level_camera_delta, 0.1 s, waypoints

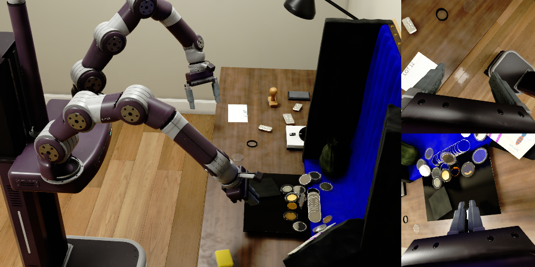R 148 1184 1307, 52 82 23, -9 32 -94, 9. L 4 1172 1834, 19 90 -39, -91 1 -41, 94. Camera 1285, -1 58 81, 100 1 0

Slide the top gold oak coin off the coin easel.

R537508515481484487501 L500500499
